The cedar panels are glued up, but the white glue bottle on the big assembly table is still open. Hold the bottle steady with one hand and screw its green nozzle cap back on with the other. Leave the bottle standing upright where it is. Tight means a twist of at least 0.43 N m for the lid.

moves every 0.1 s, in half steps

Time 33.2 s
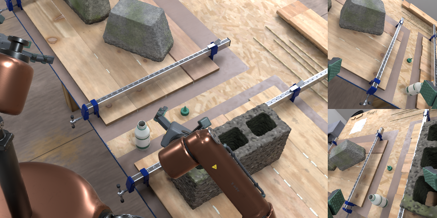C552 R522768449514557581587532462138e572784362 L403779530567561543567477429138e301797476

hold
hold
Re504510519
Re505514532
Re507520543
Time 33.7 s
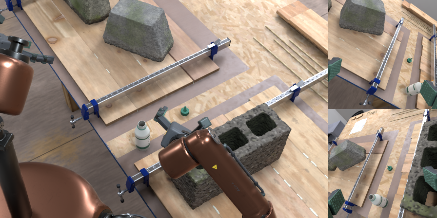C552 R522768449514557581587532462138e572785364 L403779530567561543567477429138e301797476

Re505516542
Re504516547
Re502514547
Re503518553
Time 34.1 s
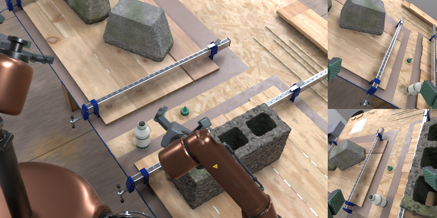C552 R522768449514557581587533462138e573788371 L403779530566561543567477429138e301797476

R501502503498498499460e501516544 L502502497500500500460
R501508513496494492460e499504523 L508506491500500500460
R502514526490488486460 L517512485502502501460
R502522540484482477460 L528520473503502502464
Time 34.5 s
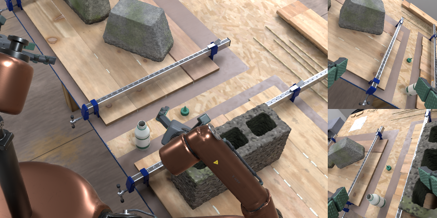C552 R522770451513559580589528464123e573789376 L404780529566561543567478429119e301797476

R504532551480476472460 L535530466
R506536562478472468460 L541536465503502502500
R505538564477470467460 L542536463503502502500
R505536564477468467462 L544534460503504502500
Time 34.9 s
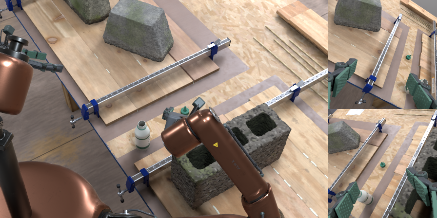C552 R523775460513567573597508476087e573785374 L411785523566561543566480428096e302799476

R503536563477466467500 L543534459505504503500
R503536566477464470500 L543536462
R503534563479466471500 L539534464503502502500
R503528553483470476500 L534528468503502502500
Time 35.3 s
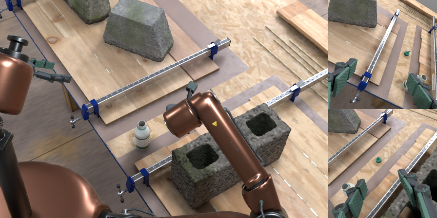C552 R523780469512573567599491492063e571773372 L417790518566562544566482427096e304801477

R503522541488476482500e481436485 L528522473
R503518534490480486500e494476513 L523518477502502501500
R503518534491480489500e505518549 L524520480502502501500
R503522546487474484500e512540581 L529522476502502501500
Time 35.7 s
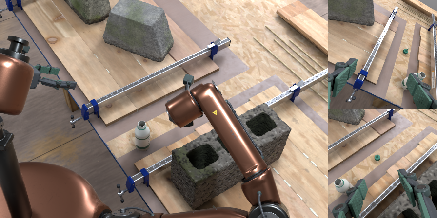C552 R524784476511577563598481506063e569766372 L421794514565562544565484426096e306802479

R503528553483468479500e509550603 L533528469503502502500
R501534559480464476500 L539532464503502502500
R502536564478462475500 L543536462503504502500
R502538564478460475500 L542536463503504502500
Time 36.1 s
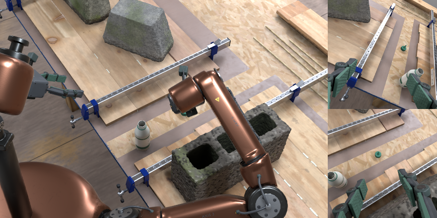C552 R525790485509583556592472527063e570773388 L427799509565562544564486425096e309803481

R503536566478460475500 L543536462505504503500
R502536564480458476500 L543534462
R503536566479458478500 L543536462503502502500
R505538564480458479500 L543536462503502502500
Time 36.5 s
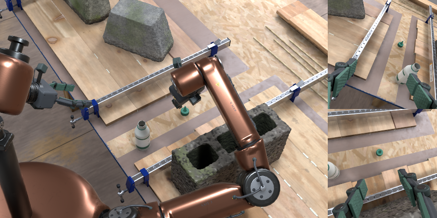C552 R526795495508588547579466551063e568778403 L434805503565562545564489424096e315805484

R505538564479458481500 L542536463503502502500
R503540563479456481500 L543536462505504503500
R503540563480456484500 L545536463
R504542561480456484500 L544538465504504505500
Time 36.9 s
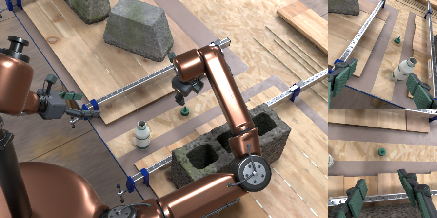C552 R526801504506592539564466569063e564781415 L440810498564561545563491423096e321807487

R504542561481456485500 L545538466
R502544560481454485500 L544538467503502502500
R504544558482454488500 L545538466503502502500
R502548557481454489500 L546540469503502502500
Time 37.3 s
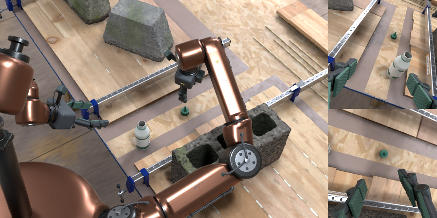C552 R527809515505596529539472588063e559783425 L448817492564562546562494422096e329809490

R503548556481454489500 L546538471503502502500
R504552554482454490500 L546540471505504503500
R503552553482452490500 L546540471
R502554550483452493500 L547540474505504503500
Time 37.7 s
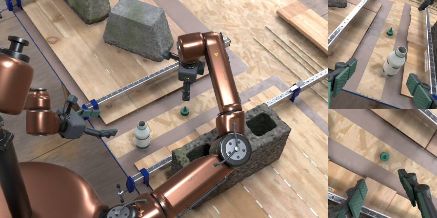C552 R528817523503598519514481597063e553784434 L455823488563562546561497421096e338812492

R503556548482452495500 L548542477
R503558546483452496500 L550542481503502502500
R503562541483452496500 L550544484503502502500
R503562538482452498500 L548544490503502502500
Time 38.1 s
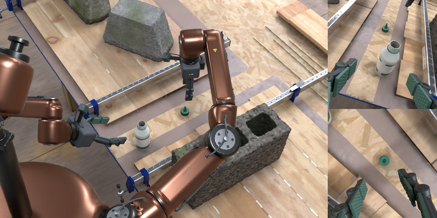C552 R528826531501600509488491599063e546786442 L463830485563562547560499420096e347816492

R503564534484452499500 L547544496
R501566530486458500500 L544542503
R501568527488464499500 L540538508
R500562522493476500500 L532530510
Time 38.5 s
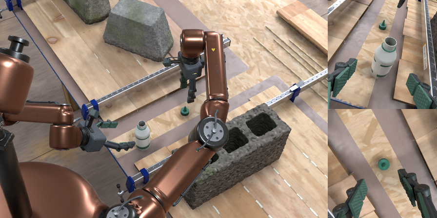C552 R529837536500600501466499594063e539788450 L470836485563562547560500420096e353820492

R500554517 L525522510
R500536510
R501520503 L507506505
hold
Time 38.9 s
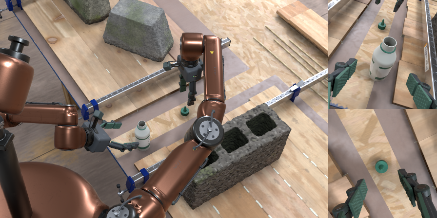C552 R529843537500600500462500593063e536790452 L473839486563562547560500420096e355821491

hold
hold
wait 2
Re503482499
hold
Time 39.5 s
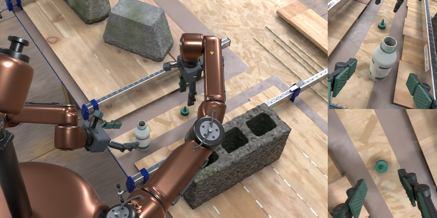C552 R529843537500600500462500593063e536790452 L473839487563562547560500420096e354822491

R500498500e503466499
Re502470497
hold
hold
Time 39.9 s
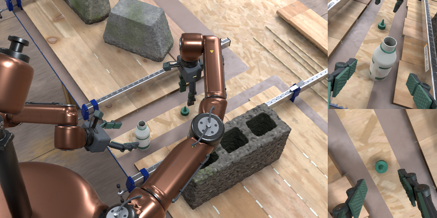C552 R529843537500600500462500593063e537785451 L472839487563562547560500420096e354821491

R500500500500500500500
R500500500
hold
hold
R499518497 L512512508
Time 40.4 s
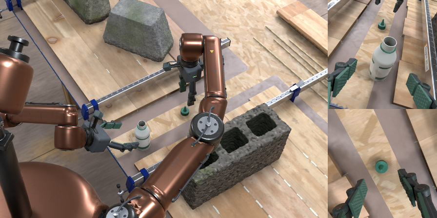C552 R529843537500600500462500593063e536785451 L472839487563562547560500420096e354821491

R499540497500500500495 L525528517500500500493
R498572496 L544548531
R498592496500500500492 L557562541500500500488
R496596495 L560566544
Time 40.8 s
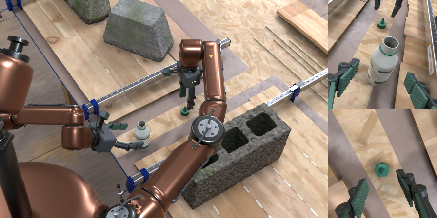C552 R529849537500600500462500593056e537789451 L477843489563562547560500420088e357824490

R496586495500500500496 L553560539500500500491
R497564498 L540544530
R497542498 L528530519
R498522499
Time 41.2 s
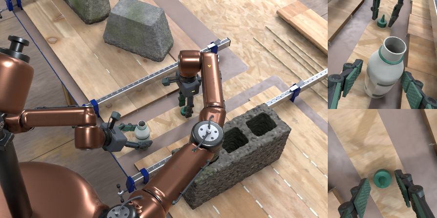C552 R528863537500600500462500593050e537795450 L485853496563562547560500420076e361828489

hold
hold
R500500500500500500473 L500500500500500500469
hold
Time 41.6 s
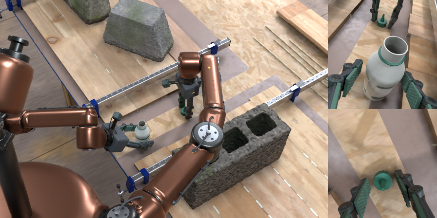C552 R528864536500600500462500593050e537796450 L486854496563562547560500420076e362829488

hold
hold
hold
hold
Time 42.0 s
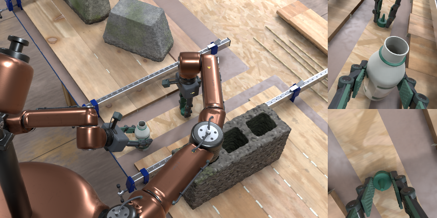C552 R528865536500600500462500593033e537796450 L486854496563562547560500420055e362829488

hold
hold
hold
hold
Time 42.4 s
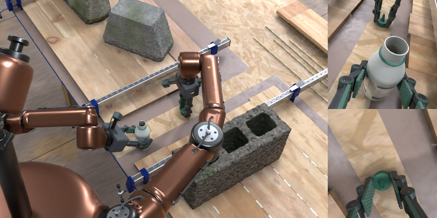C552 R528864536500600500462500593032e537796450 L486854496563562547560500420055e362829488

R498480499
R498458499500496500500
R497430498500484500500
R496410495500472500500
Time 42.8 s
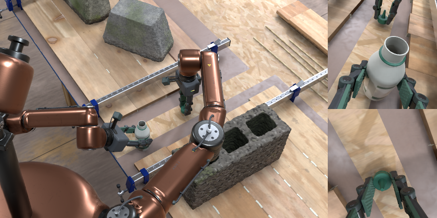C552 R528860536500600500460500592032e538793450 L486854496563562547560500420054e362829488

R491394492500460500500
R487386486500454500500
R480384479500452500500
R472386471500450500500
